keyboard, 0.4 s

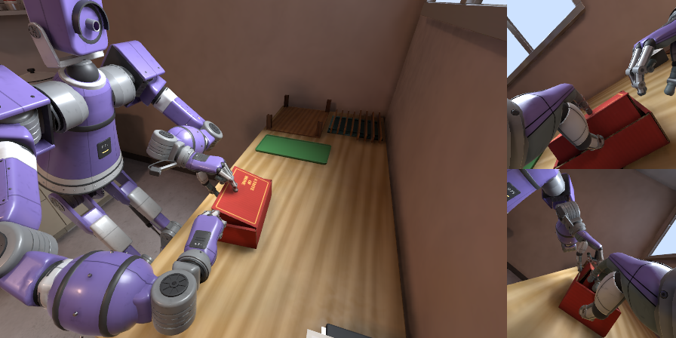R -111 464 373, 10 79 61, 14 -62 77, 41, tips 15 15 125, 23 78 125, 6 64 123, -10 40 66. L -91 448 512, 45 89 -11, -86 46 20, 30, tips 17 -16 125, 15 -79 125, 6 -43 74, -10 -40 66. Base. Camera 1372, -1 59 81, 100 2 0

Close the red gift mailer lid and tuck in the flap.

R> d7 r35 s66 i1 e16 l3 x5 thumb 0 3 0 index 0 -1 0 middle 0 0 1 L> a12 f10 w3 i3 j12 z5 thumb -1 -1 0 index 0 -3 0
